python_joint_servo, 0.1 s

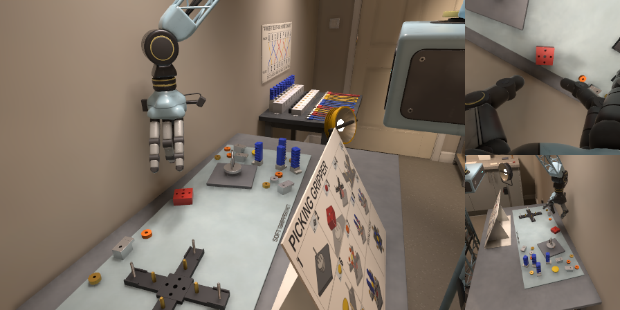R joints 42 67 49 107 -74 46 -73, 685 -55 172, 0 1 -100, -54 84 0, 64, tips 0 -45 170, 30 125 157, 0 43 172, -30 125 157. Torso joints 714. Camera 173 515 505, 44 -79 -43, -88 -47 -4
arm.servo_j([0.729, 1.177, 0.853, 1.860, -1.295, 0.803, -1.270])
arm.gripper.move(0.064)
arm.move_thumb(0.000, -0.045, 0.170)
arm.move_index(0.030, 0.125, 0.157)
arm.move_middle(0.000, 0.043, 0.172)
arm.move_ring(-0.030, 0.125, 0.157)
torso.move(0.714)

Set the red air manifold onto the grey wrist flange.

arm.servo_j([0.735, 1.166, 0.862, 1.866, -1.286, 0.808, -1.274])
arm.move_index(0.030, 0.124, 0.157)
arm.move_middle(0.000, 0.043, 0.173)
arm.move_ring(-0.030, 0.124, 0.157)
torso.move(0.693)
